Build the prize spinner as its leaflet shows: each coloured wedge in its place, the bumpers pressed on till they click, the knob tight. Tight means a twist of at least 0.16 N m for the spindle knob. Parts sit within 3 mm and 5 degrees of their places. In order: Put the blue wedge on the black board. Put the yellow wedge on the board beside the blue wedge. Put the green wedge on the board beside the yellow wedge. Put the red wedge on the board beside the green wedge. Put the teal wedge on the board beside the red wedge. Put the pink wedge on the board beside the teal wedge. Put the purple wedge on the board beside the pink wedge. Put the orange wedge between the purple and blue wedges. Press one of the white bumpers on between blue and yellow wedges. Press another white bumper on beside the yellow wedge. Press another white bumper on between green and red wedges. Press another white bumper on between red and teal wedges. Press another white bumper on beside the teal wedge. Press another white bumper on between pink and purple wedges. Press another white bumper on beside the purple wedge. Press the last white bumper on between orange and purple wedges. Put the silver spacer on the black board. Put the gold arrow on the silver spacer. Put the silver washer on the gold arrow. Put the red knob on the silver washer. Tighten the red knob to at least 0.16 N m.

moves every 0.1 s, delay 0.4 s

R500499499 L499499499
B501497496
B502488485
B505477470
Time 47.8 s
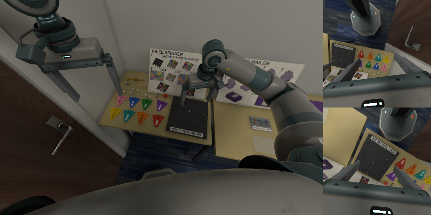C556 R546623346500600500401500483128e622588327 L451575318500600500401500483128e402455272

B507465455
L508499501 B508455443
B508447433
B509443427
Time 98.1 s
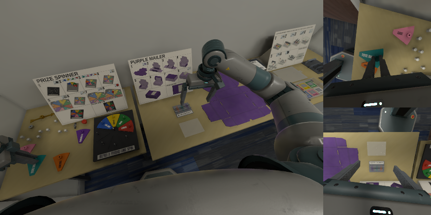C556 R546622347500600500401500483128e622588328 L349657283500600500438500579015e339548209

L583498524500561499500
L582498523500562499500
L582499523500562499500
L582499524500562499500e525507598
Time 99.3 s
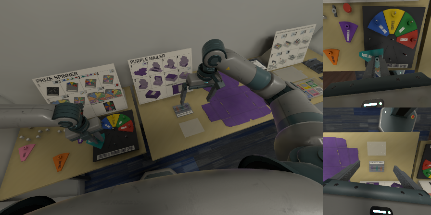C556 R546622346500600500401500483128e622588327 L425654306500600499593500536015e352553282

L516501503
hold
hold
hold
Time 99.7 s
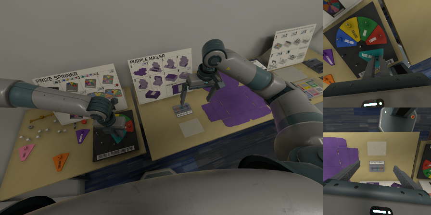C556 R546622346500600500401500483128e621588327 L449655314500600499600500493015e371555307

hold
hold
hold
L498500498
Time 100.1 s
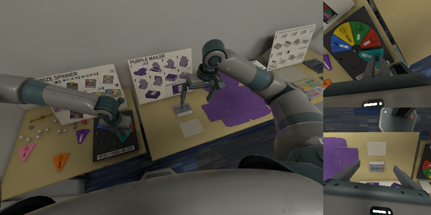C556 R546622346500600500401500483128e622588327 L453656315500600500599500490015e375556310

hold
hold
hold
hold
L499506500500500501500
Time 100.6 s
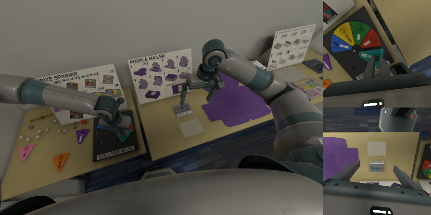C556 R546622346500600500401500483128e622588327 L453656315500600500599500490015e374556310

L499512501
L499516500
L499516500
L500515499
L500517499
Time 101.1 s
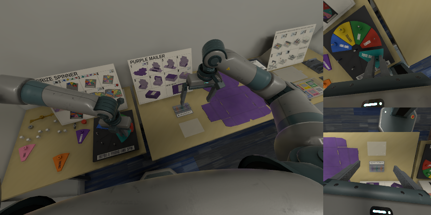C556 R546622346500600500401500483128e622588327 L452657315500600500599500490015e374556310

L500518499
L500518499
L500513499
hold
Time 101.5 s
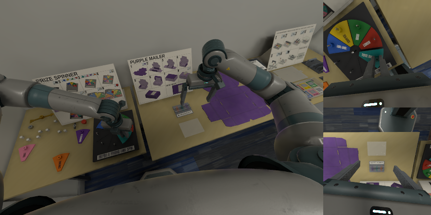C556 R546622346500600500401500483128e622588327 L452663315500600500599500490015e375560310

hold
hold
L500499498500500500518
hold
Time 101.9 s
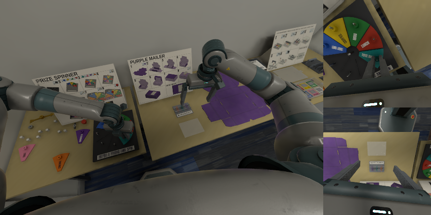C556 R546622346500600500401500483128e622588327 L452668315500600500599500490015e376564310

hold
hold
L500497499
L499486499
L496473499500496500500
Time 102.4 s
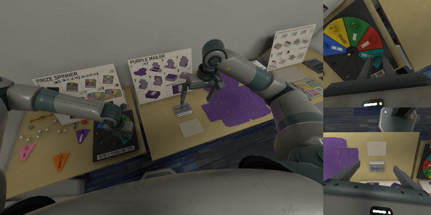C556 R546622346500600500401500483128e622588327 L452668315500600500599500490033e376564309

L479464498500482500500
L460462495500465500500
L442472493500451500500
L433484491500444500500
L432494491500441500500
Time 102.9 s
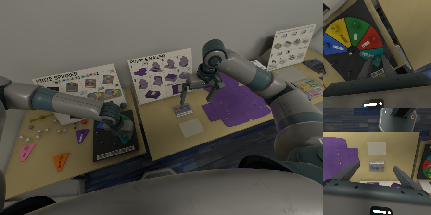C556 R546622346500600500401500483128e622588327 L452665315500600500600500490033e375562309

L434498492500440500505e457497434
L437499492500440501500e464495438
L440500493500441501497e470494442
L443499493500441501500
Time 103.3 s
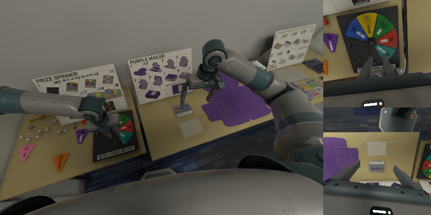C556 R546622346500600500401500483128e622588327 L437655313500600500593500536033e360556295

L444500493500440501500
L445499493500440501500
L446499493500440501500
L447499494500441500500
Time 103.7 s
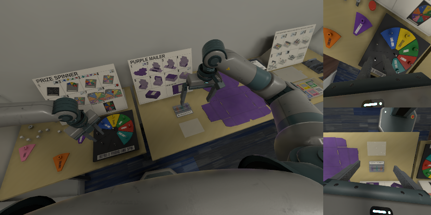C556 R546623346500600500401500483128e622588327 L416655311500600500550500587036e347555273

L448499494500440500500
L448499494500440501500e492493463
L448499493500440501500e495493469
L448499494500441501500
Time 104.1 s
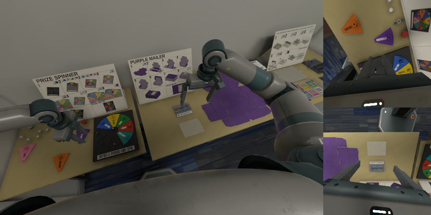C556 R546622346500600500401500483128e622588327 L398655309500600500485500599036e341554256

L448499493500440501500
L447499494501440501500
L446499493500440501500
L445499493500440500500
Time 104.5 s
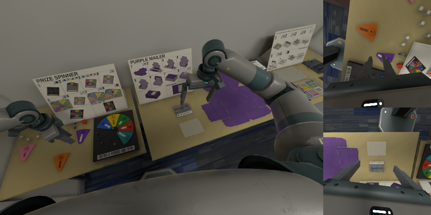C556 R546622346500600500401500483128e622588328 L378655307500600500420500560036e338552240

L444499493500441500500
L442498493500440501500
L440499493500441501500
L436500492500440501500
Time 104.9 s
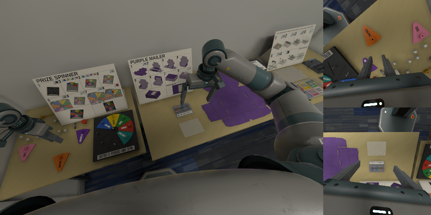C556 R546622346500600500401500483128e622588328 L363655306500600500400500505036e337551233

L433503493501441501500
L431511492500442501500
L432519492500446501500e500504514
L443524493500460501500e500505521
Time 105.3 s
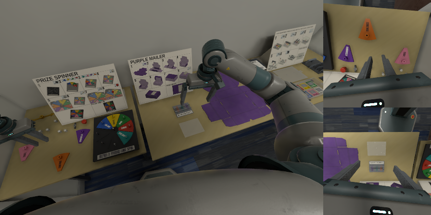C556 R546622346500600500401500483128e622588328 L344655303500600499419500441036e337550227

L458524495501476501500e501507519
L476516497
L489508498
hold
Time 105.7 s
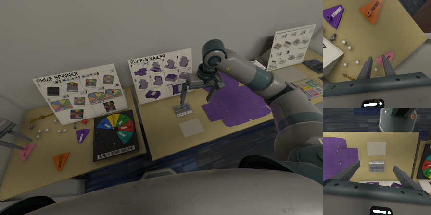C556 R546622346500600500401500483128e622588328 L319660301501600499479500402036e337551229

L500499499500500501500
hold
hold
hold
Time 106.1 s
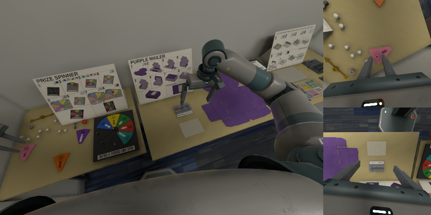C556 R546623346500600500401500483128e623588327 L311665300501600500493500400036e338553232

hold
hold
L503498500
hold
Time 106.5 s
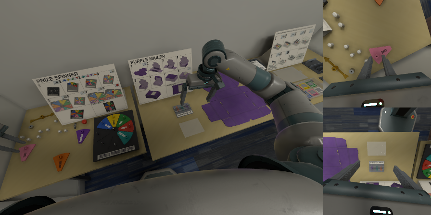C556 R546623346500600500401500483128e622588327 L311665300500600500493500400036e338553232

hold
L501498499
L501498499
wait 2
L501509499
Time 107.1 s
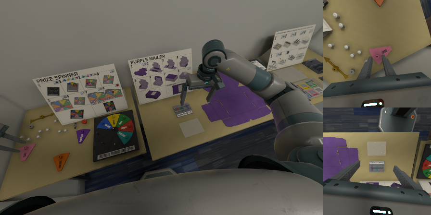C556 R546623346500600500401500483128e622588327 L311665300500600500493500400036e338553232

L501518500500500500489
L501523500
L501519500
L501512499
L501505499
hold
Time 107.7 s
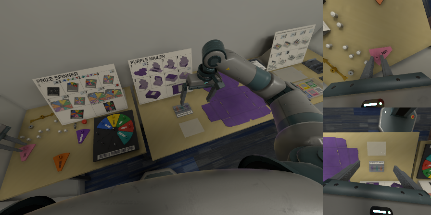C556 R546623346500600500401500483128e622588328 L311669300500600500493500400025e338554233

L501499500500500500475
hold
hold
hold
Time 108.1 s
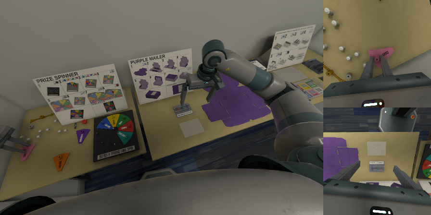C556 R546623346500600500401500483128e622588327 L311673300500600500493500400025e338556236

L501497499
L501483499
L502468499
L507456500
L512455499
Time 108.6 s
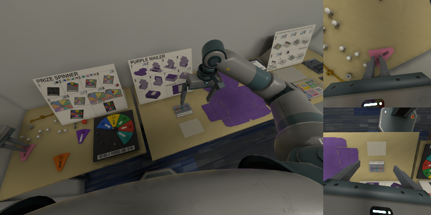C556 R546623346500600500401500483128e622588327 L311673300500600500493500400015e338556236

L512468499
L507482499500500500500
hold
hold
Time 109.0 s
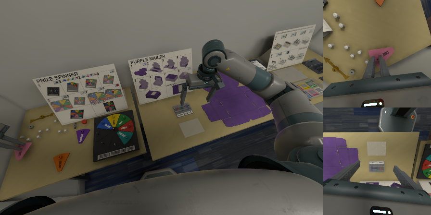C556 R546623346500600500401500483128e622588327 L312664300500600500493500400015e338553232

hold
hold
L515495499500507500500
L531492500500515500500
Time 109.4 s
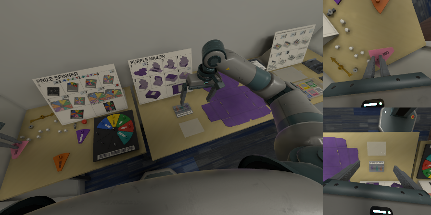C556 R546623346500600500401500483128e622588327 L314658300500600500493500400015e337551228

L553489501500529500500
L568489501500541500500
L578491501500552500500
L581495501500558499500
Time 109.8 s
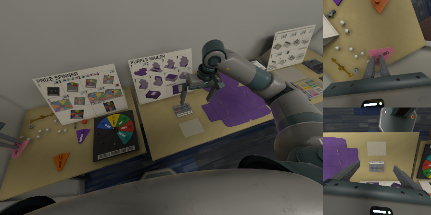C556 R546623346500600500401500483128e622588327 L316658300500600500490500401015e338551228

L580497501500560499500
L576499501499561499500e499503518
L573499501500561499500e500503522
L571498501500561499500
